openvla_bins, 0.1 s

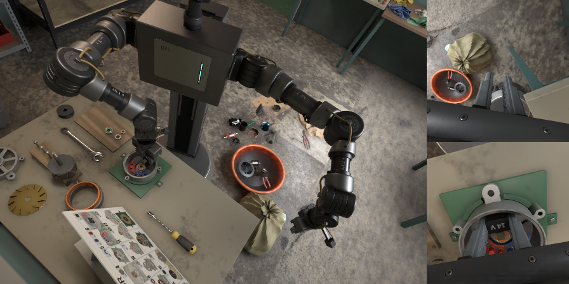R -274 68 1026, -19 55 81, 80 56 -19, 33. L 319 338 948, -19 56 81, -95 11 -30, 17. Base. Camera 973, 18 -55 -81

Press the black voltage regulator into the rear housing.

127 129 129 128 128 128 54 128 128 128 128 128 128 38 128 128 128
